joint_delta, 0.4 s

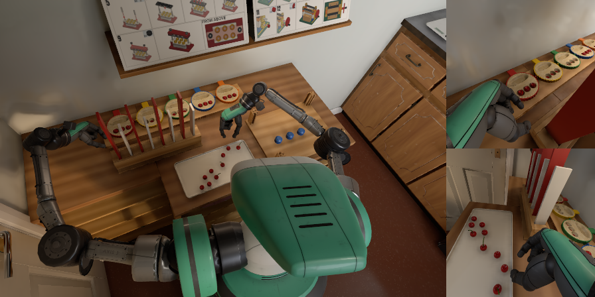R joints 91 31 -70 78 116 -81 -27, 517 -22 72, -43 8 -90, 18 98 0, 14, tips 15 27 124, 15 67 125, 6 44 74, -10 40 66, -21 39 59. L joints 97 78 -78 68 125 -71 -8, 562 457 96, -14 -55 -82, -99 11 10, 13, tips 15 -27 125, 15 -67 126, 6 -44 74, -10 -40 66, -21 -40 59. Torso joints 153. Base. Camera -6 211 923, 47 -20 -86, -24 -97 9

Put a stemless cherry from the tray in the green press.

R469516495536485527500501t500500500i500500500m500500499r500500499l500500500 L500500500500500500500501t500500500i499500500m500500500l500500500 B500500500
